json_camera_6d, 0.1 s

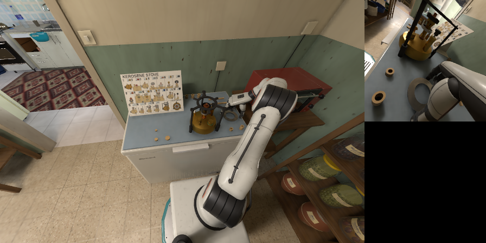R 372 -51 926, 0 64 77, -97 -19 16, 83, tips 21 -5 177, 21 138 178, 9 62 106, -14 57 94, -30 56 85. Base. Head -8 50. Camera 708, 0 -64 -77
{"arm": {"position": [0.372, -0.051, 0.926], "rotation": [-0.245, 0.744, -0.621, -0.969, -0.187, 0.159], "gripper": 0.083, "thumb": [0.021, -0.005, 0.177], "index": [0.021, 0.138, 0.178], "middle": [0.009, 0.062, 0.106], "ring": [-0.014, 0.057, 0.094], "little": [-0.030, 0.056, 0.085]}, "base": [0.000, 0.000, 0.000], "head": [-0.141, 0.872]}

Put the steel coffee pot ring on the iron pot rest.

{"arm": {"position": [0.386, -0.049, 0.924], "rotation": [-0.246, 0.744, -0.621, -0.969, -0.187, 0.160], "gripper": 0.078, "thumb": [0.021, -0.001, 0.177], "index": [0.021, 0.132, 0.178], "middle": [0.009, 0.061, 0.106], "ring": [-0.014, 0.057, 0.094], "little": [-0.030, 0.056, 0.085]}, "base": [0.000, 0.000, 0.000], "head": [-0.141, 0.872]}
